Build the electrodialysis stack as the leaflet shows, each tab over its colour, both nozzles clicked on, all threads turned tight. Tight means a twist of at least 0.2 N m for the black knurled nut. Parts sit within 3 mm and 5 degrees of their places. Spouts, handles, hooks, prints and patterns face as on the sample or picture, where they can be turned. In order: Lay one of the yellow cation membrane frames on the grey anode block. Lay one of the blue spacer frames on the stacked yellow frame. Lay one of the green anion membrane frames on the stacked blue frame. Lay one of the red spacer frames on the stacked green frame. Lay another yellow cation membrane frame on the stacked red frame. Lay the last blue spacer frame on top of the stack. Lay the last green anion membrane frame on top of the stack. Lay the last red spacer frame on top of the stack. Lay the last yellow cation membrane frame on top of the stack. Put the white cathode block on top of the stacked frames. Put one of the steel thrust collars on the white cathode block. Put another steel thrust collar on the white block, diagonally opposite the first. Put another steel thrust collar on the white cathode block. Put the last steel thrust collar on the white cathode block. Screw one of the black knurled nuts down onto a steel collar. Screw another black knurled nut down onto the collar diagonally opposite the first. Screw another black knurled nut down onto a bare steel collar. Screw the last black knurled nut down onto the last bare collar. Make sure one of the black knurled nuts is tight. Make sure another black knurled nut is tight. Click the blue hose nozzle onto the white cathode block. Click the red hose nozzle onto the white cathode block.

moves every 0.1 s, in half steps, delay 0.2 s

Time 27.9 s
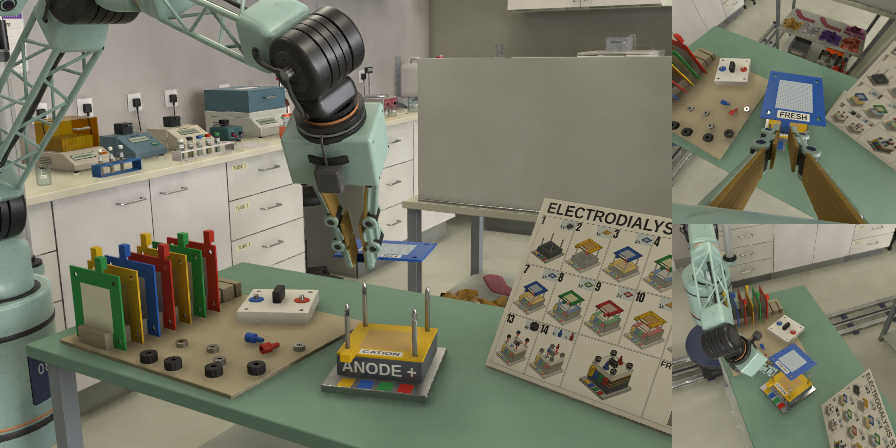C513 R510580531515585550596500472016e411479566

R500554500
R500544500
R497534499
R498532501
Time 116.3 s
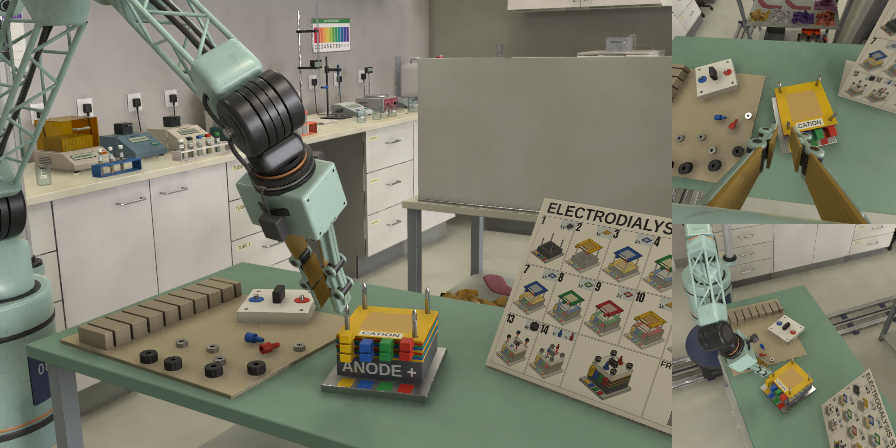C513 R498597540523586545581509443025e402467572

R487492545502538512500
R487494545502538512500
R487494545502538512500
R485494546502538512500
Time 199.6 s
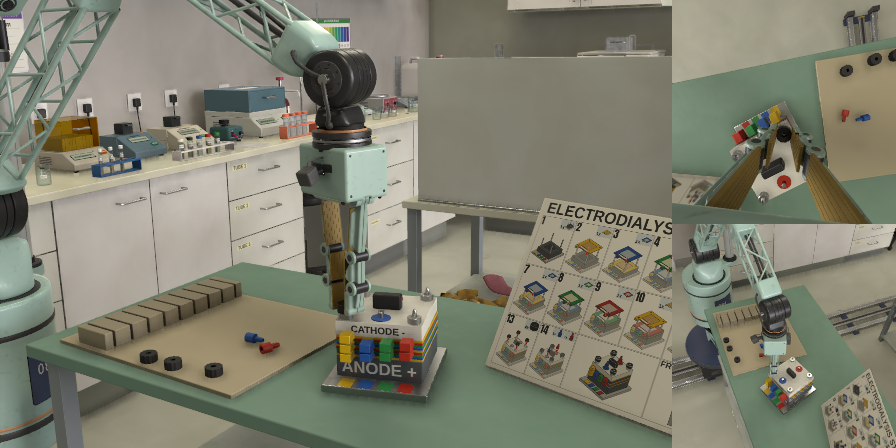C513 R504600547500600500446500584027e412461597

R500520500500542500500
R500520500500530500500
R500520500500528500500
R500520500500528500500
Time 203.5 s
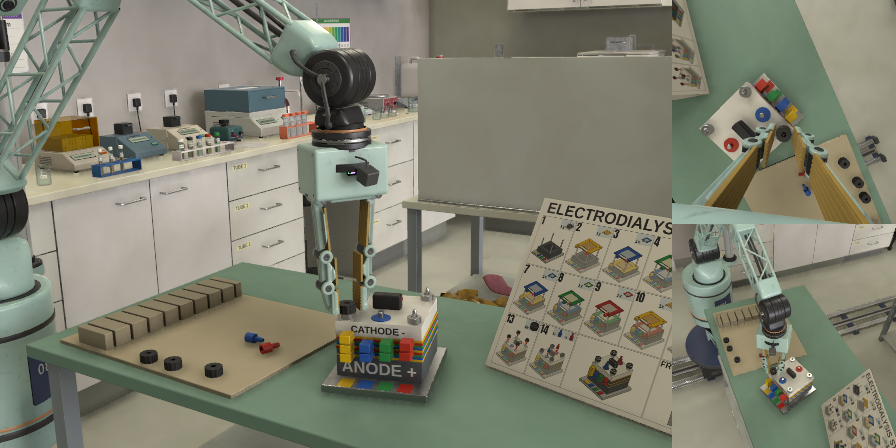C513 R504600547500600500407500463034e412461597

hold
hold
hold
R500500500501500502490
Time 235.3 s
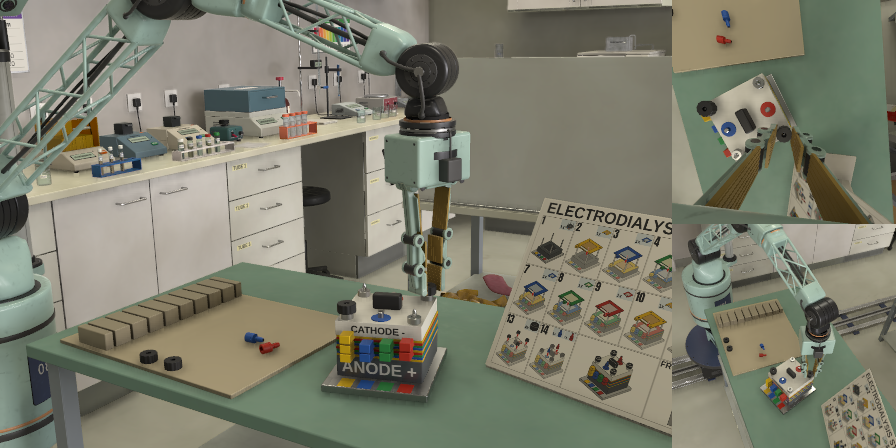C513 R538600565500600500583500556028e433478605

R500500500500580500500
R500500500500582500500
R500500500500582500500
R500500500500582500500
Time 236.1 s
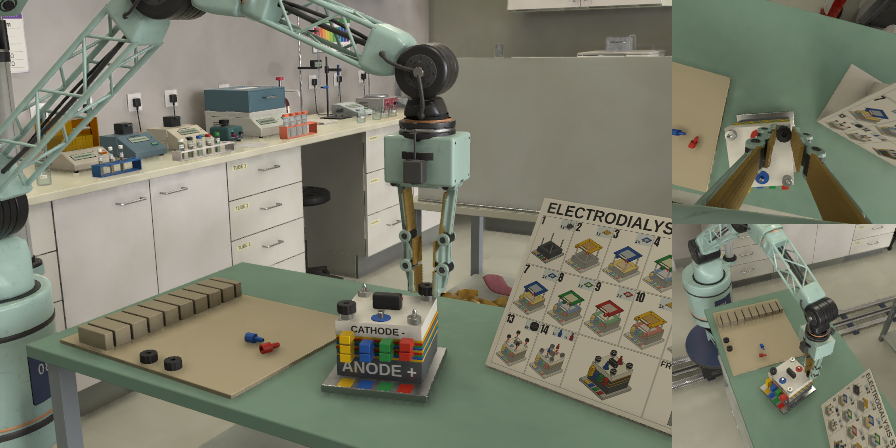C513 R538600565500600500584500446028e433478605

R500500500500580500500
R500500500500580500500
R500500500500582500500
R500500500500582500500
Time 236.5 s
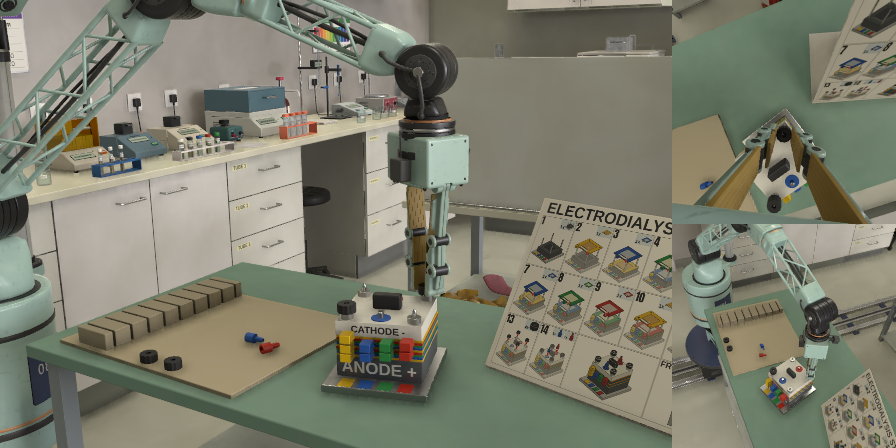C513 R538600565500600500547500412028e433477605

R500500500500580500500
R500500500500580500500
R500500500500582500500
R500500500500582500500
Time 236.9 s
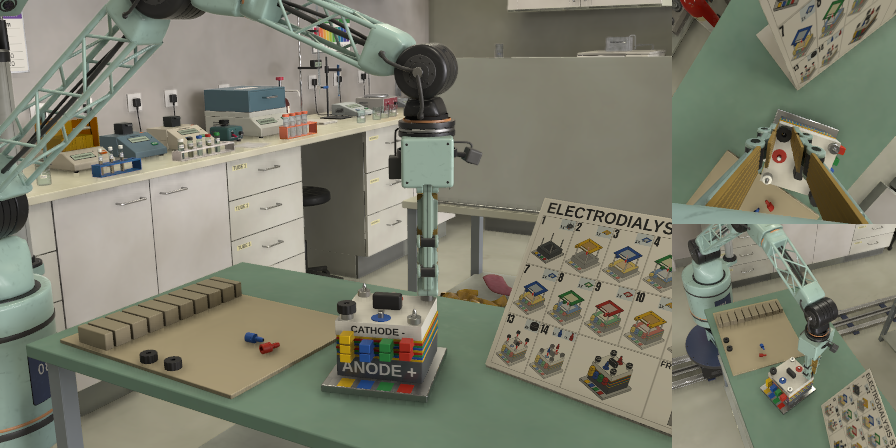C513 R538600565500600500483500401028e433477605

R500500500500580500500
R500500500500580500500
R500500500500582500500
R501500502500582500500
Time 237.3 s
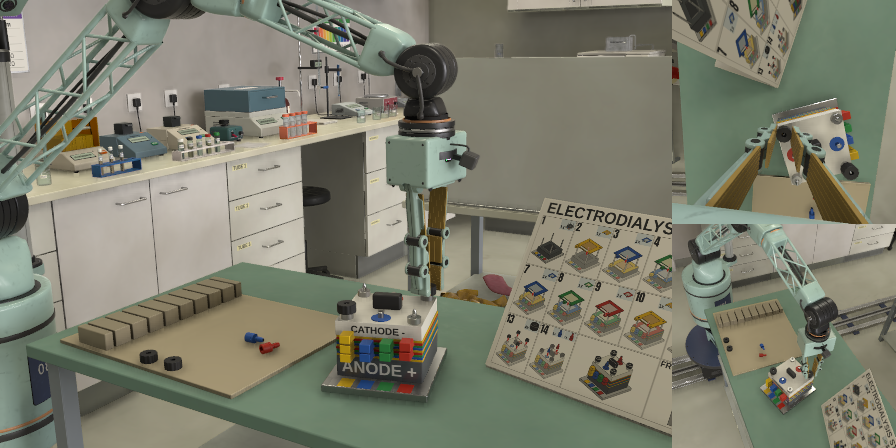C513 R538600565500600500431500427028e433477605

R501500502500580500500
R500500500500580500500
R500500500500582500500
R500500500500582500500
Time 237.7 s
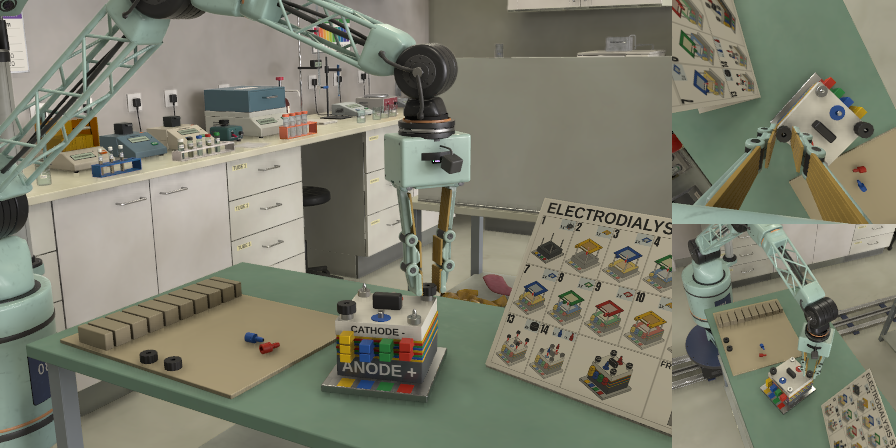C513 R538600565500600500403500477028e433477605

R501500502500582500500
R501500502500580500500
R501500502500580500500
R500500500500580500500
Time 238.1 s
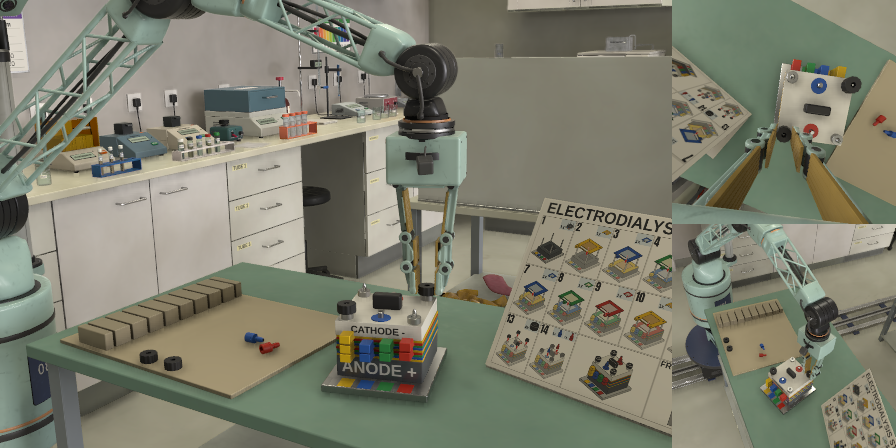C513 R538600565500600500406500535028e433477605

R500500500502582499500
R500500500502582499500
R501500502500582500500
R501500502500580500500
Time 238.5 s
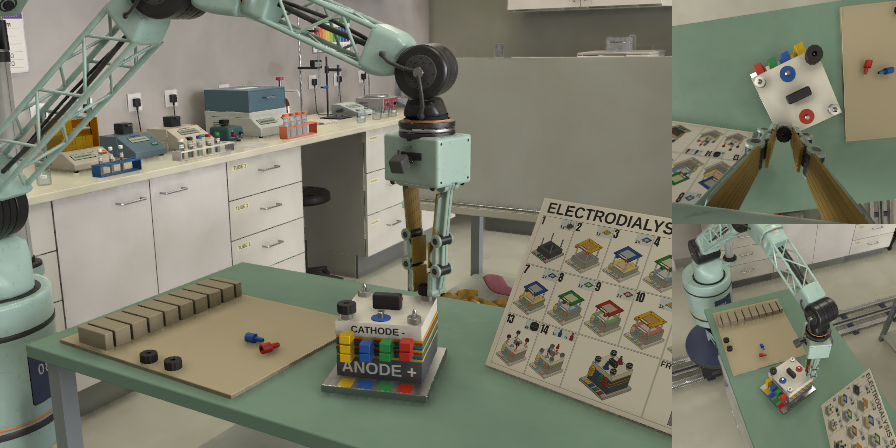C513 R538600565500600500435500576028e433477605

R501500502500580500500
R500500500500576500500
R500500500500550500500
hold
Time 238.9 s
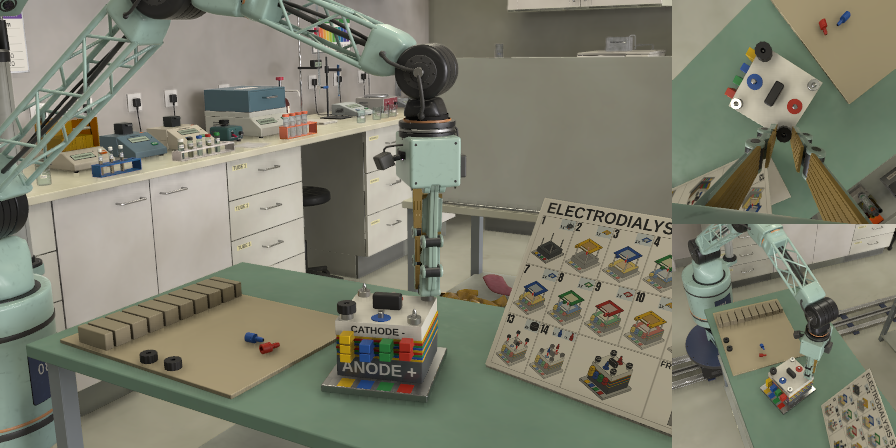C513 R538600565500600500488500599028e433478605

hold
hold
R500500500500494500510
R500500500500484500506
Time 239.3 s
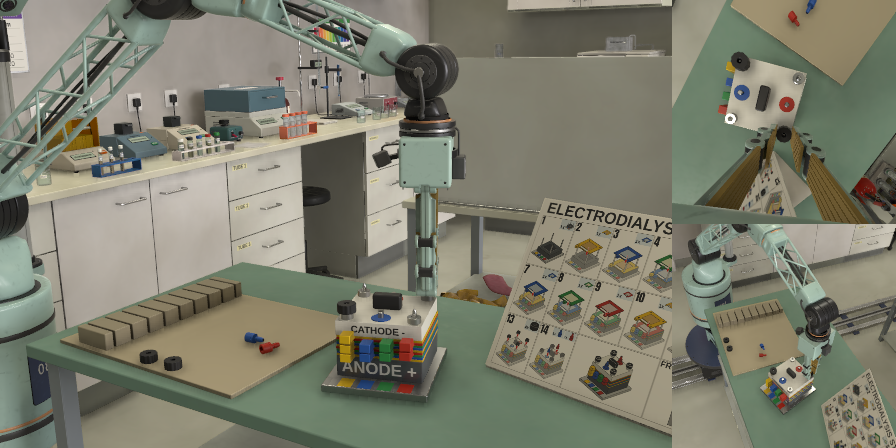C513 R538600565500600500517500598028e433478605

R500500500500458500500
R500500500500434500500
R500500500500422500500
R500500500500420500500
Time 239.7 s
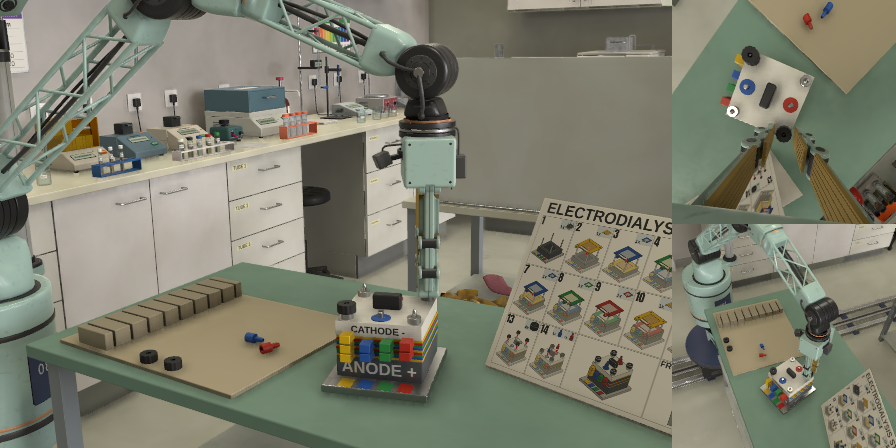C513 R538600565500600500497500600034e433478605

R500500500500418500500
R500500500500418500500
R500500500500418500500
R500500500500420500500
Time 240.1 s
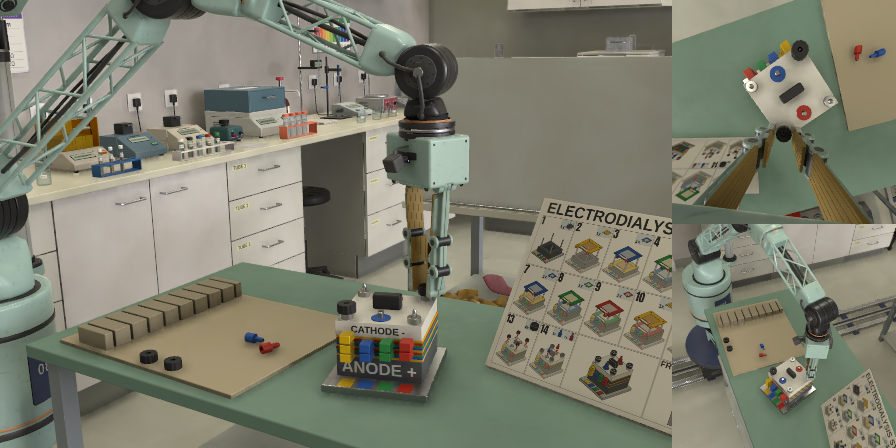C513 R538600565500600500443500582034e433477605

R500500500500420500500
R500500500500418500500
R500500500500418500500
R500500500500420500500
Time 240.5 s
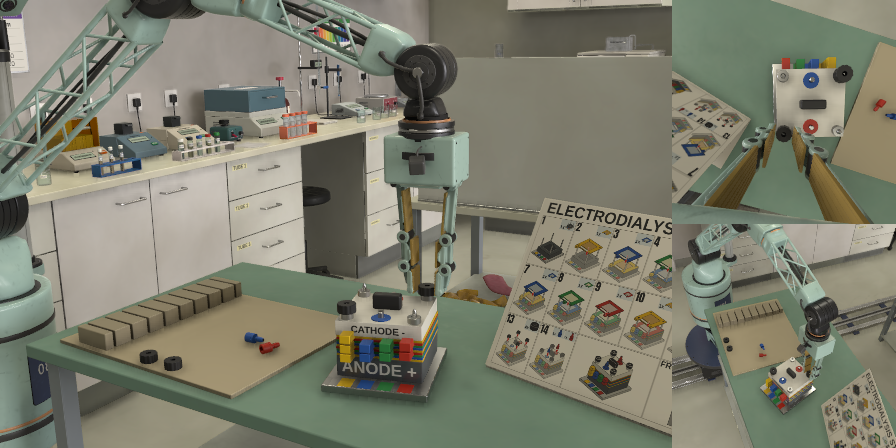C513 R538600565500600500407500537034e433477605

R500500500500420500500
R500500500500418500500
R500500500501418502500
R500500500501420502500
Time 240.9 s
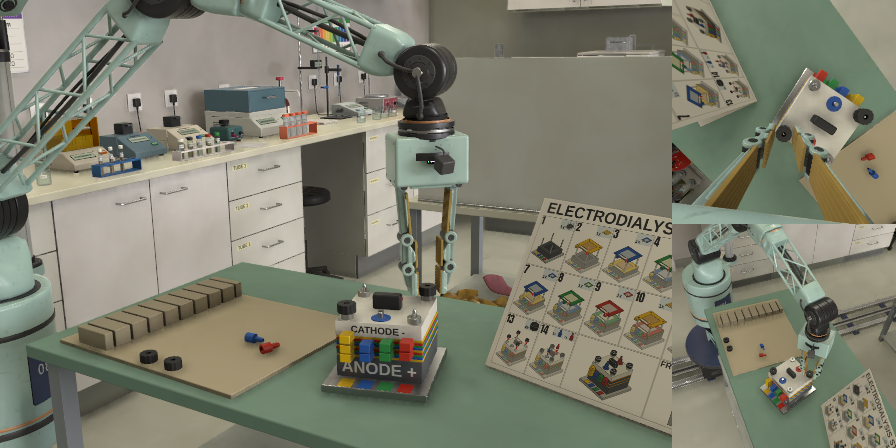C513 R538600565500600500401500486034e433477605

R502500499500420500500
R500500500500420500500
R500500500500420500500
R500502500500418500500
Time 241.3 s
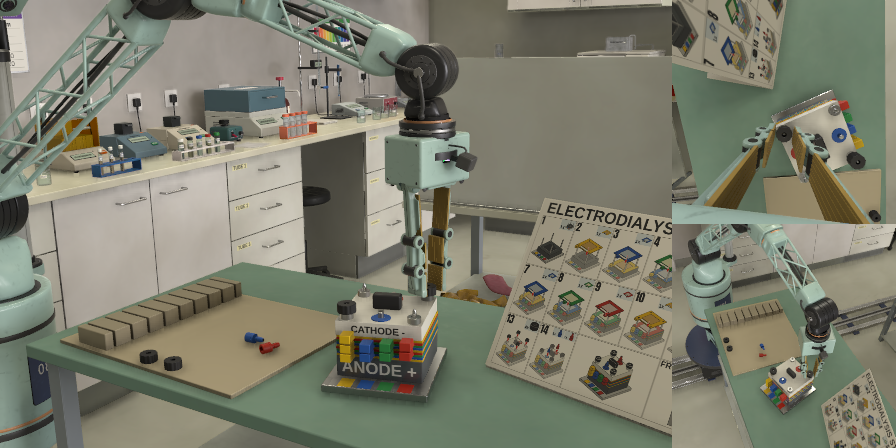C513 R538600565500600500425500434034e433478605

R500500500500418500500
R500500500500420500500
R500500500500420500500
R500500500500420500500
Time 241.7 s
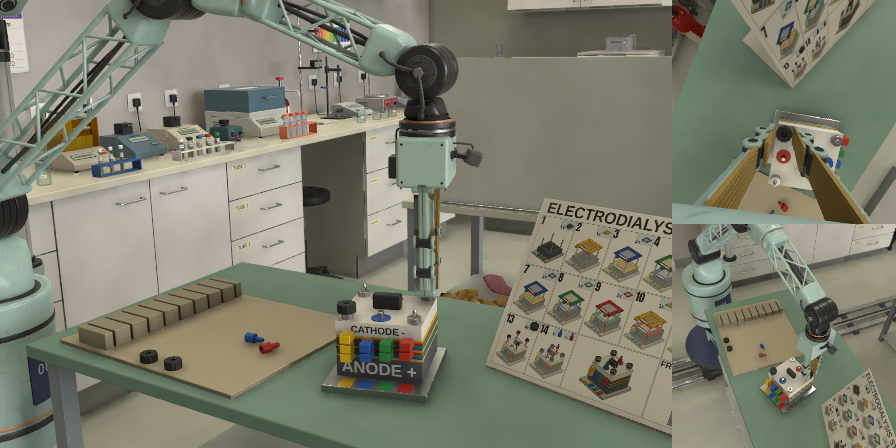C513 R538600565500600500482500402034e433478605

R500500500500418500500
R500500500500418500500
R500500500500418500500
R500500500500420500500
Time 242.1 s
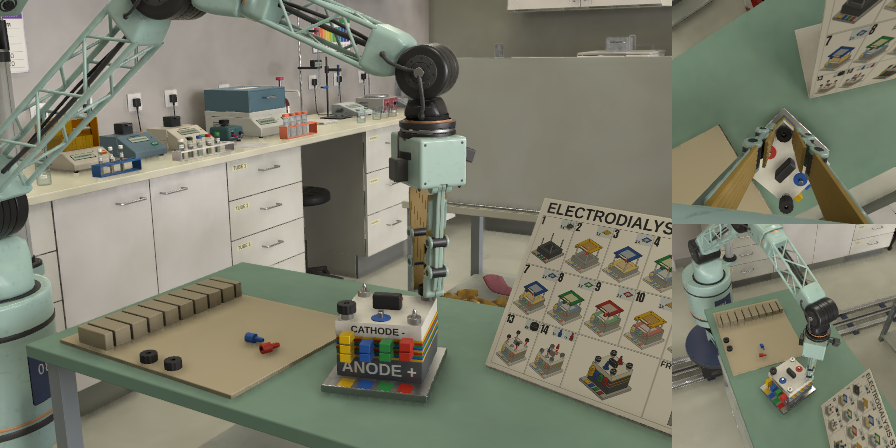C513 R538600565500600500539500408034e433478605

R500500500500420500500
R500500500500420500500
R500500500500420500500
R500500500500418500500
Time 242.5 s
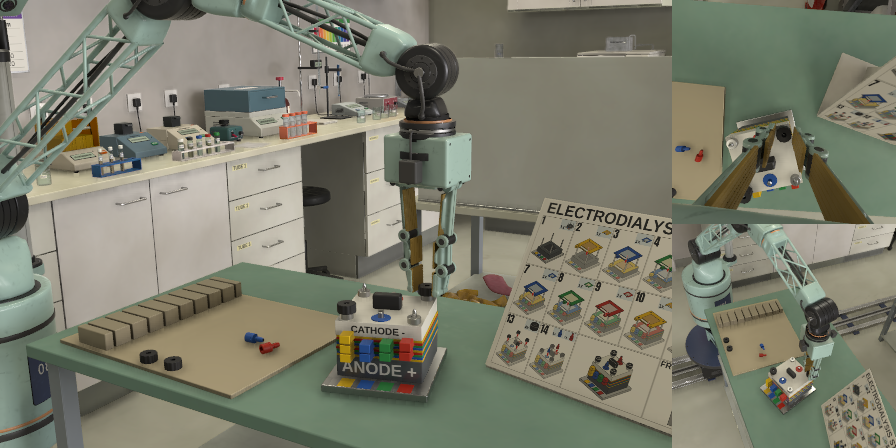C513 R538600565500600500579500439034e433478605

R500500500500418500500
R500500500500418500500
R500500500500420500500
R500500500500420500500
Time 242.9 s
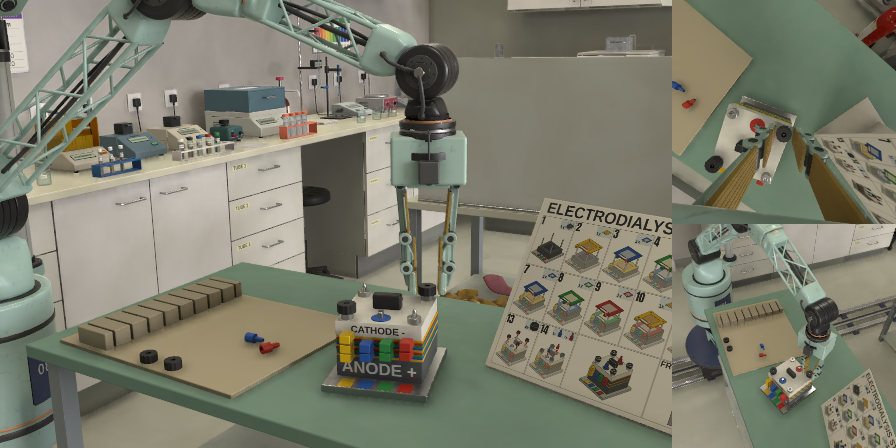C513 R538600565500600500600500493034e434478605

R500500500500420500500
R500500500500418500500
R500500500500418500500
R500500500500424500500
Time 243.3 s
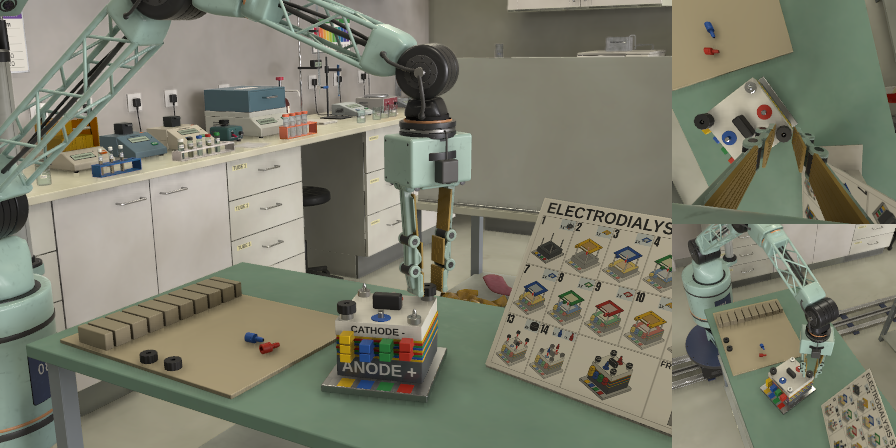C513 R538600565500600500584500555034e434478605

R500500500500452500500
hold
hold
hold
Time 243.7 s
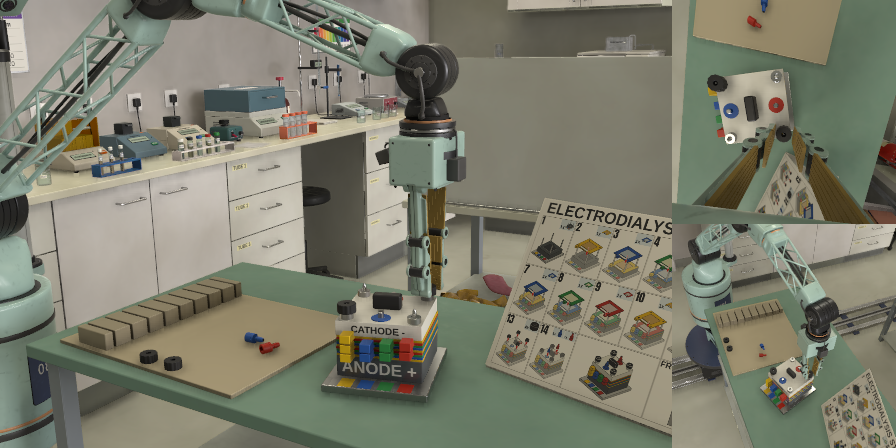C513 R538600565500600500552500585034e433478605

R500500500500506500487
R500500500500514500500
R500500500500540500500
R500500500500566500500
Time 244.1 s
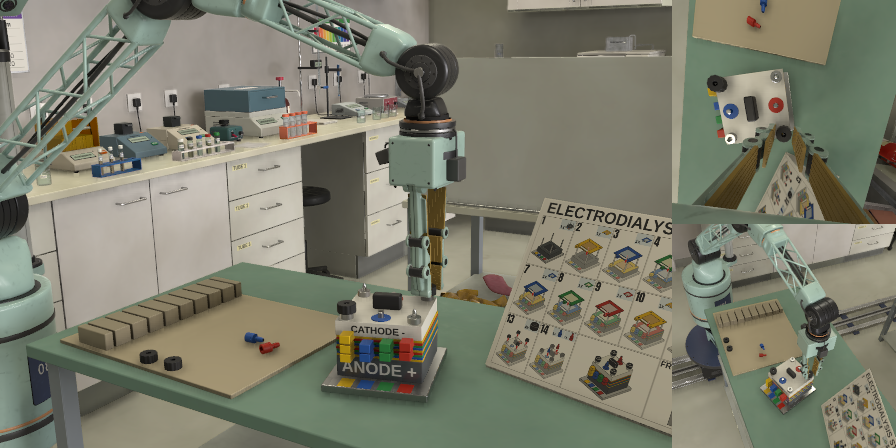C513 R538600565500600500553500585034e433478605

R500502500500580500500
R500502500500582500500
R500504500500580500493
R500506500500580500504
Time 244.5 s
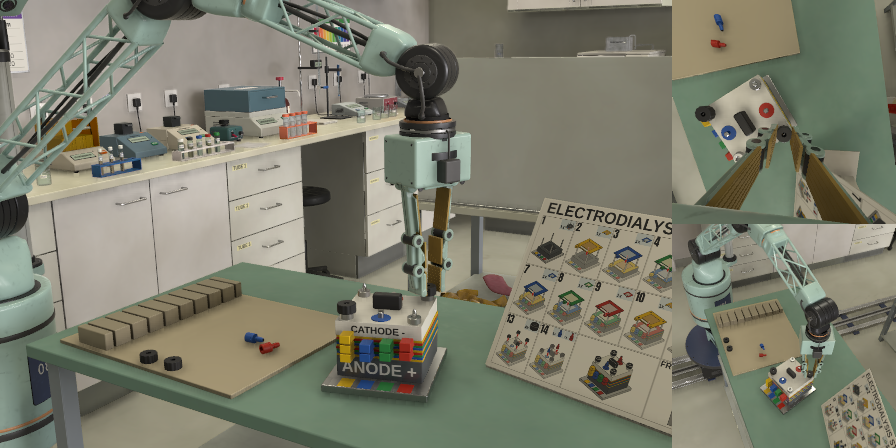C513 R538600565500600500582500557026e434478605

R500506500500582500500
R500508500500582500500
R500510500500582500500
R500510500500582500500
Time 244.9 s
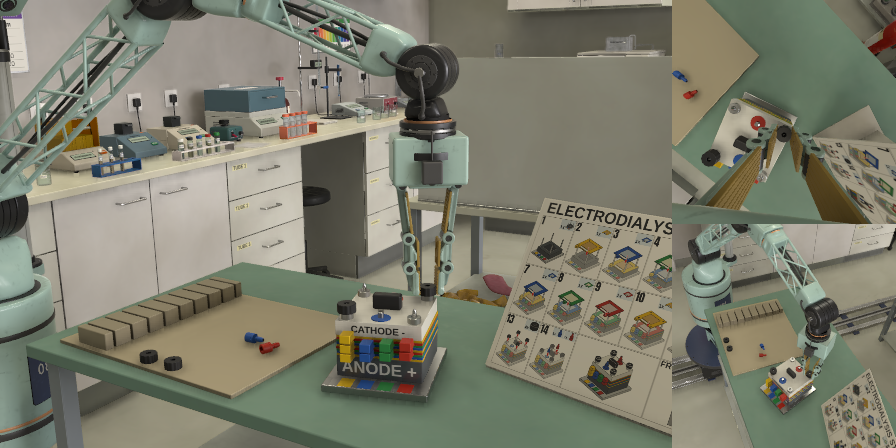C513 R538600565500600500600500495026e434478605

R501512502500580500500
R501514502500580500500
R500514500500582500500
R500516500500582500500
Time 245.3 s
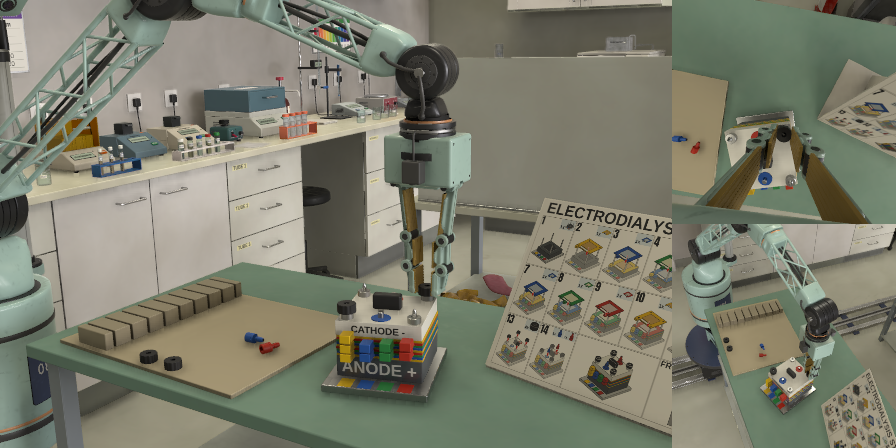C513 R538600565500600500581500441026e434478605

R500516500500582500500
R501518502500582500500
R501520502498582501500
R501520502498582501500
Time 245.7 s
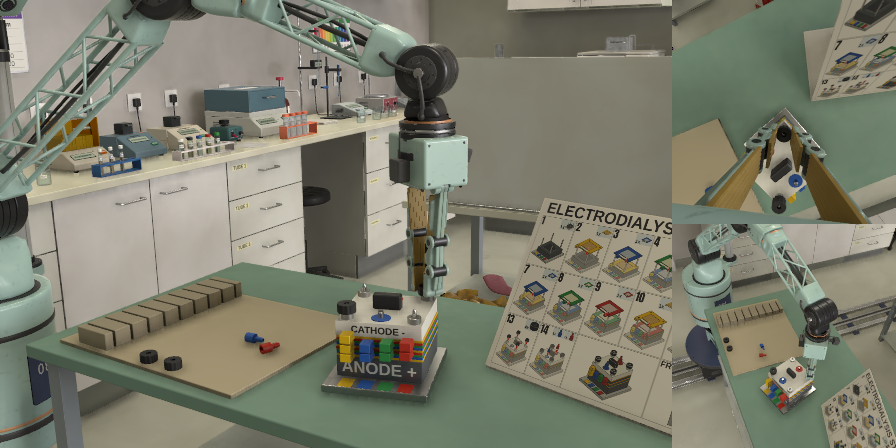C513 R538600565500600500534500406026e434478605

R500520500500580500500
R500520500500580500500
R500520500500582500500
R501520502500582500500
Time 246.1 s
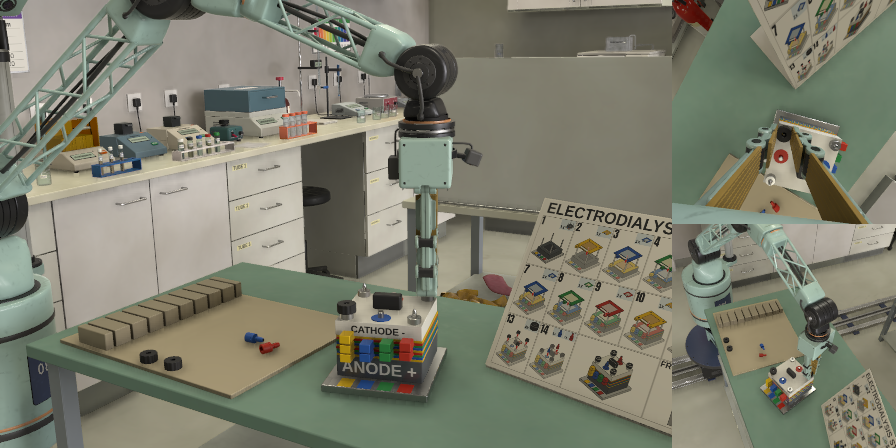C513 R538600565500600500477500403026e433478605

R501520502500582500500
R500520500500582500500
R500520500500582500500
R500520500500582500500
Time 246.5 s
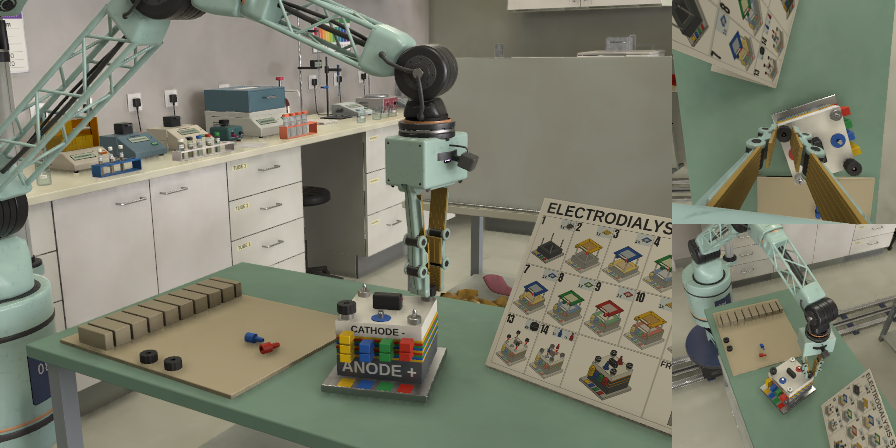C513 R538600565500600500432500427026e433478605

R500520500500582500500
R500520500500582500500
R500520500500582500500
R500520500500582500500
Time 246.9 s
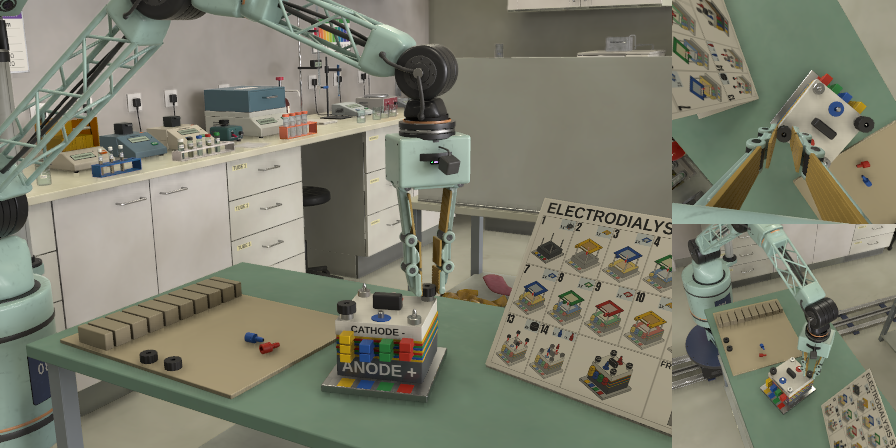C513 R538600565500600500401500484026e434478605

R500520500500582500500
R500520500500582500500
R500520500500582500500
R500520500500582500500
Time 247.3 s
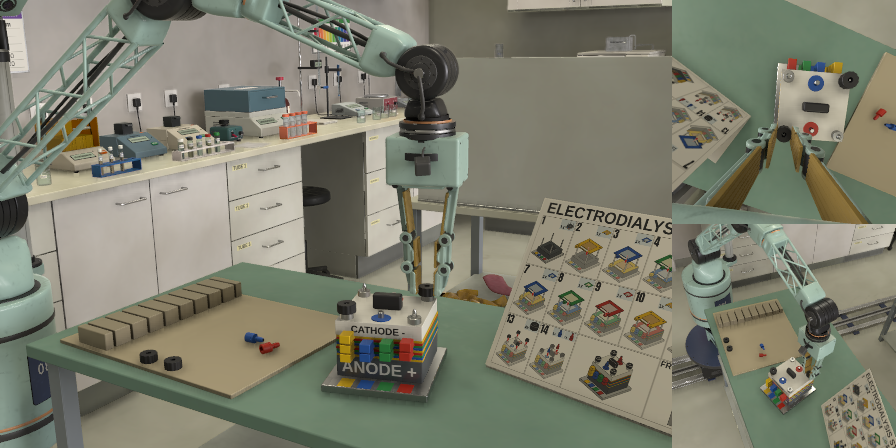C513 R538600565500600500409500541026e434478605

R500520500500582500500
R500520500500582500500
R500520500500582500500
R500520500500584500500
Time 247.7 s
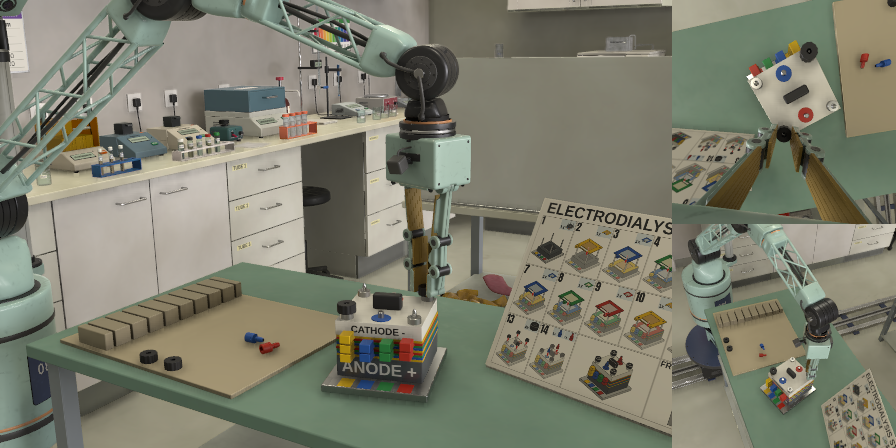C513 R538600565500600500446500584026e434478605

R500520500500584500500
R500520500500578500500
R500520500500550500500
hold
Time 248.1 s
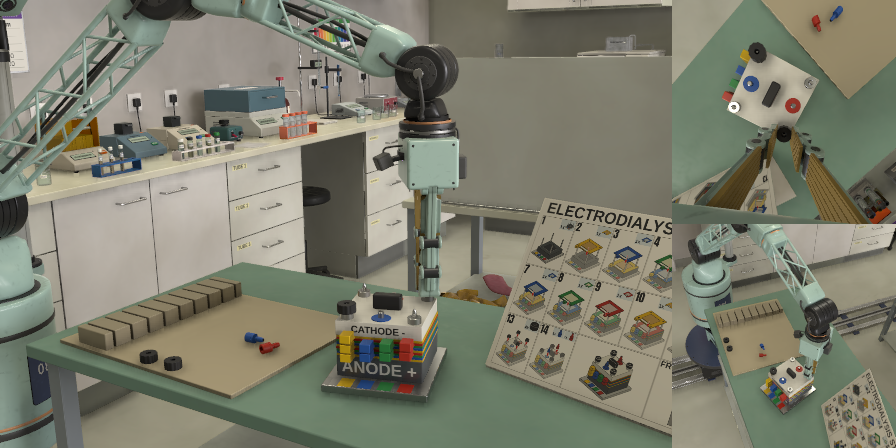C513 R538600565500600500495500600026e434478605

hold
hold
R500510500500496500510
R500502500500486500508
R500500500500460500500
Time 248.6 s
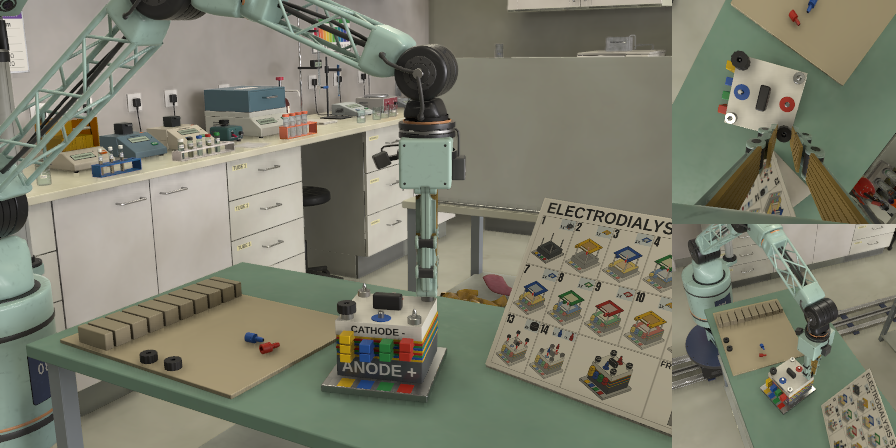C513 R538600565500600500517500599026e434478605

R500498500500434500500
R500498500500420500500
R500500500500420500500
R500502500500420500500
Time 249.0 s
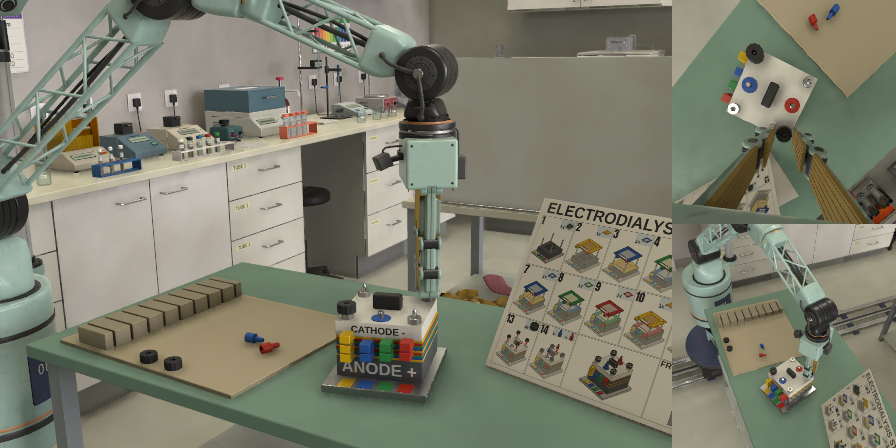C513 R538600565500600500498500600034e433478605

R500500500500420500500
R500500500500420500500
R500500500500422500500
R500500500500422500500
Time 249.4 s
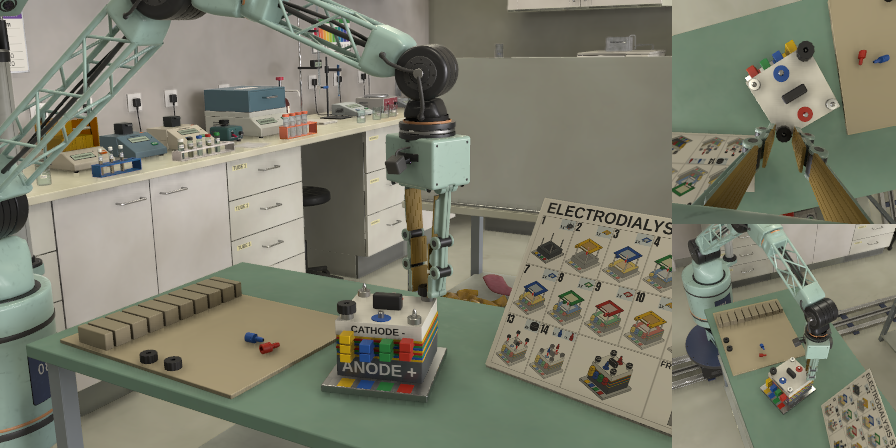C513 R538600565500600500438500578034e433478605

R500500500500422500500
R500500500500420500500
R500502500500420500500
R500500500500422500500
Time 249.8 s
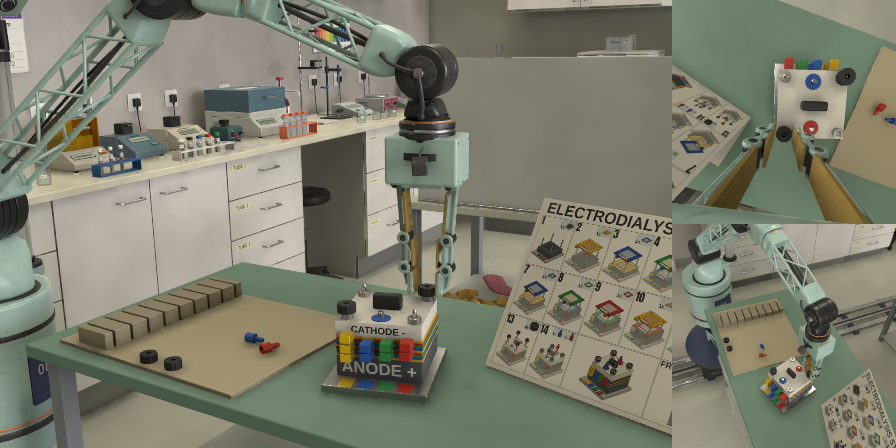C513 R538600565500600500406500533034e433478605

R500500500500422500500
R500500500500420500500
R500502500500420500500
R500500500500422500500
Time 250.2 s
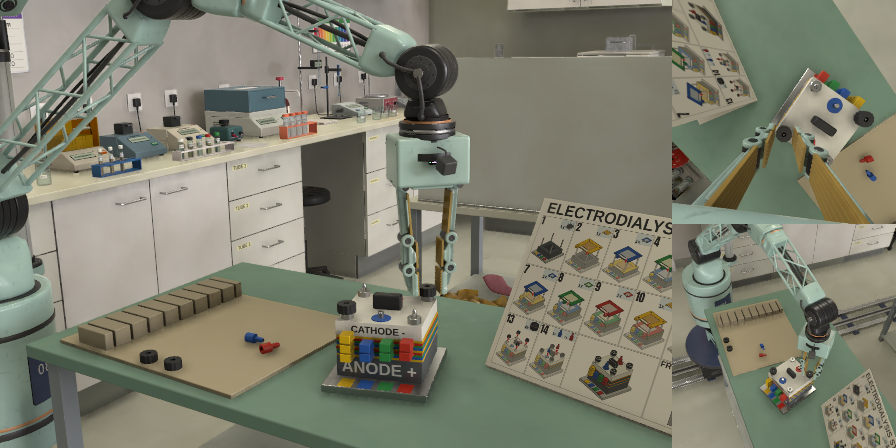C513 R538600565500600500403500476034e433478605

R500500500500422500500
R500500500500422500500
R500500500500422500500
R500500500500420500500
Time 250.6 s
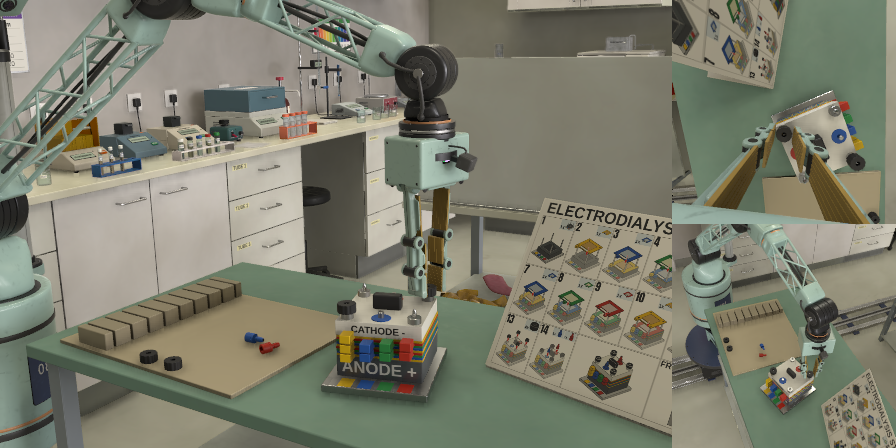C513 R538600565500600500431500428034e433478605

R500500500500420500500
R500500500500420500500
R500500500500422500500
R500500500500422500500
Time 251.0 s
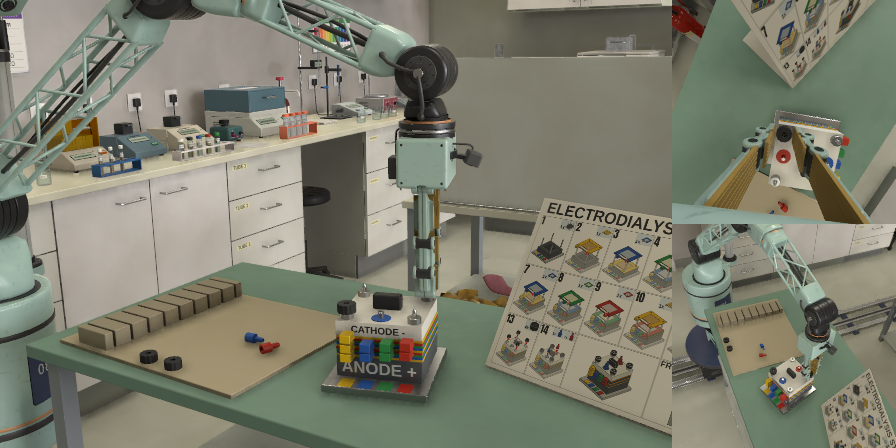C513 R538600565500600500481500402034e433478605

R500500500500422500500
R500500500500422500500
R500500500500420500500
R500500500500420500500
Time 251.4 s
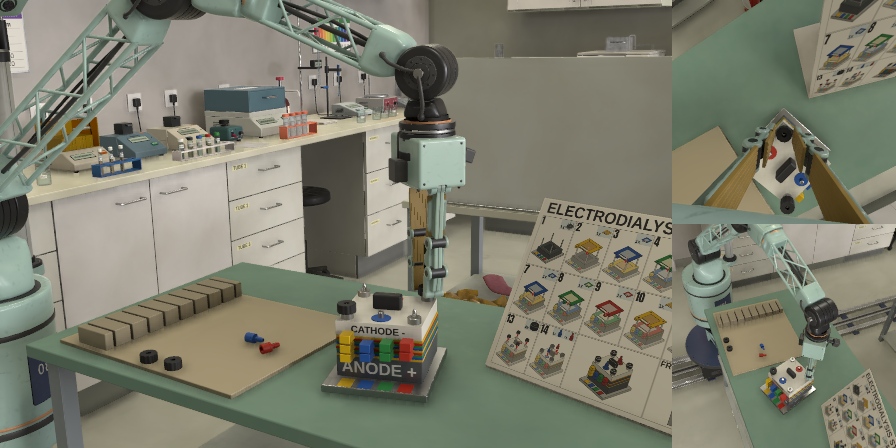C513 R538600565500600500530500405034e433478605

R500500500500420500500
R500500500500422500500
R500502500500422500500
R500502500500422500500
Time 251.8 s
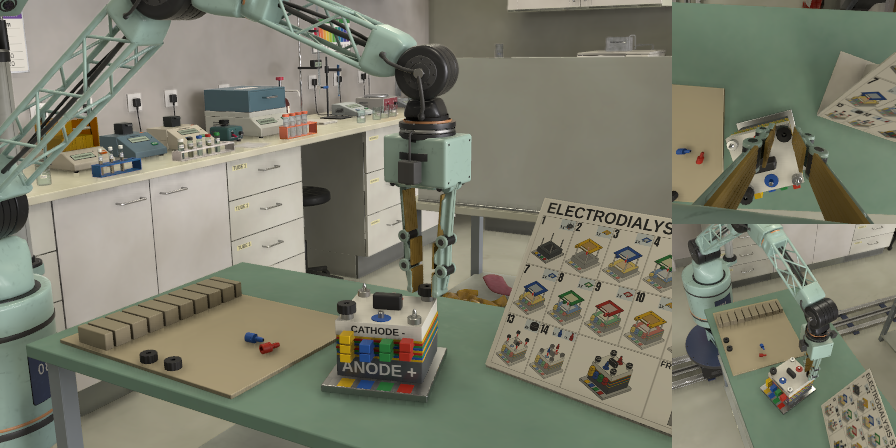C513 R538600565500600500582500442034e433478605

R500500500500426500500
R500500500500452500500
hold
R500500500
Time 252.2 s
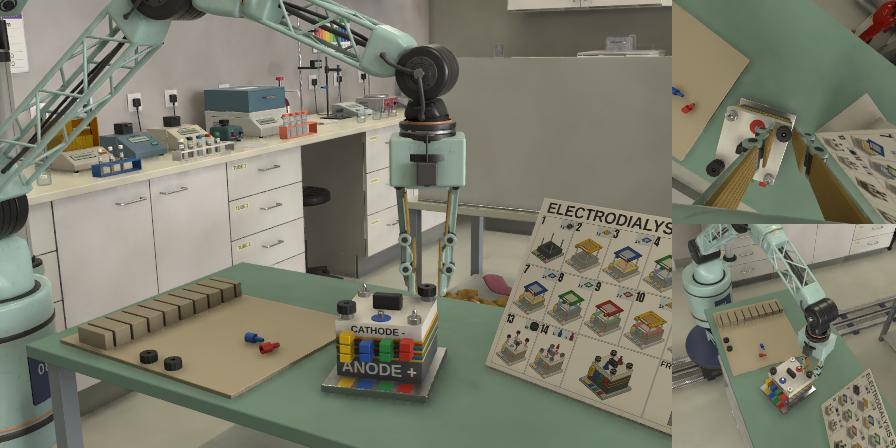C513 R538600565500600500599500488034e434478605

hold
R500500500500500500487
R500500500
hold
hold
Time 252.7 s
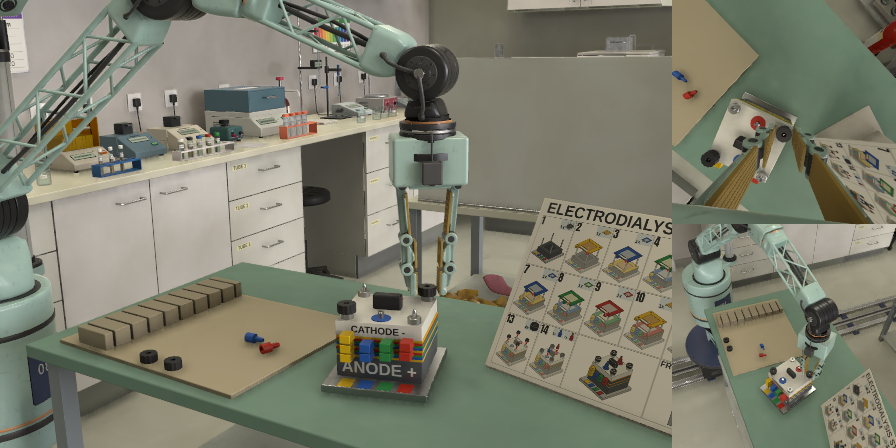C513 R538600565500600500600500502034e434478605

hold
hold
hold
R500508500500506500492
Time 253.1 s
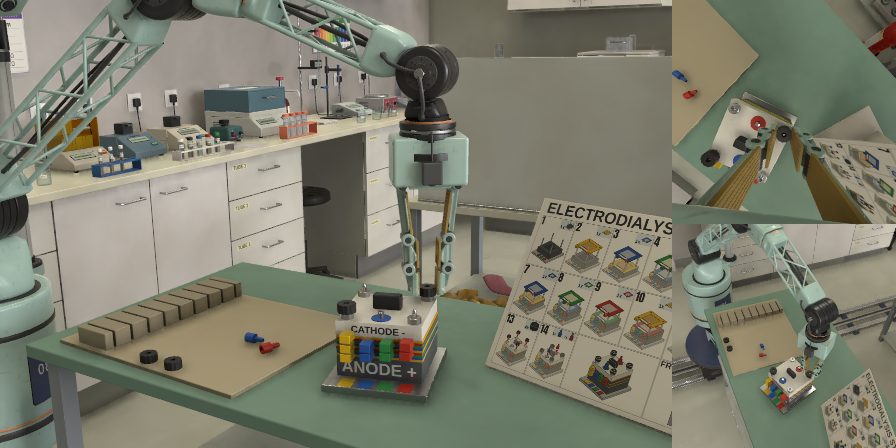C513 R538600565500600500600500502027e434478605

R500514500500512500500
R500518500500520500500
R500518500500532500500
R500520500500552500500
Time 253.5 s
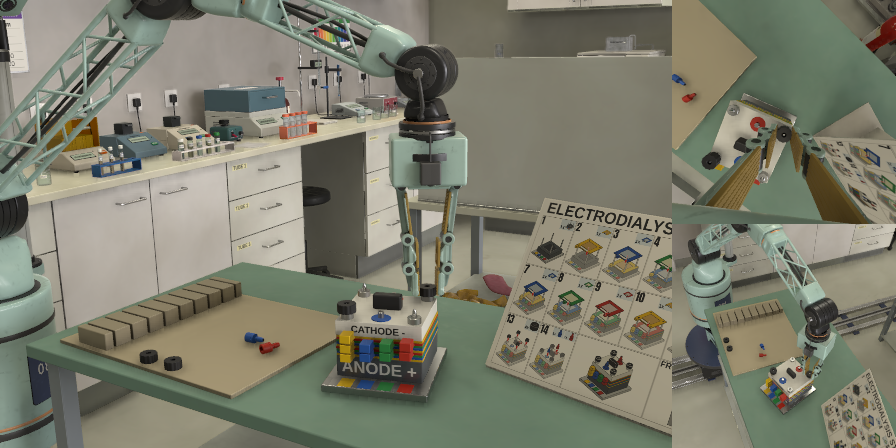C513 R538600565500600500600500497027e434478605

R500518500500570500500
R500518500501582502504
R500518500501586502500
R500518500500586500500
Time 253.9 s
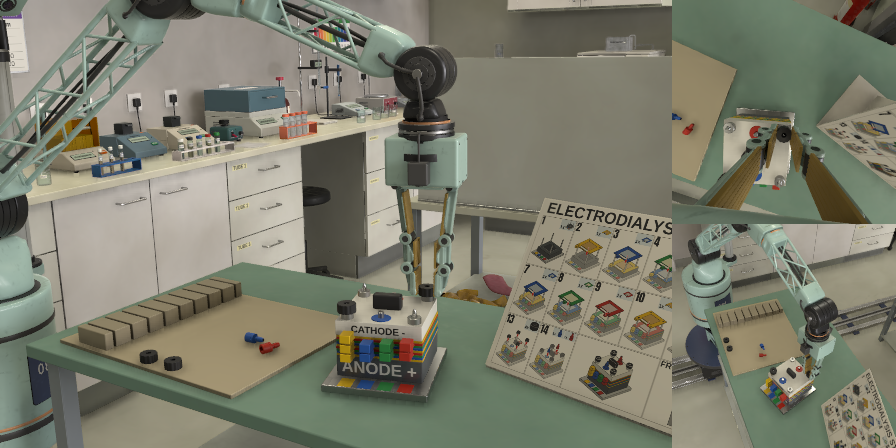C513 R538600565500600500594499466026e433478605

R500518500500586500500
R500518500500586500500
R500518500500586500500
R500518500500586500500
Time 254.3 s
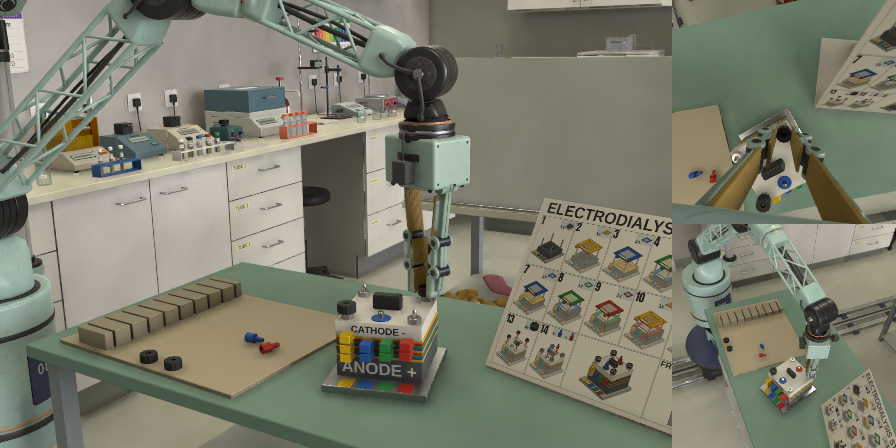C513 R538601565500600500553500415026e434478605

R500518500500586500500
R500518500500586500500
R500518500500586500500
R500518500502586499500
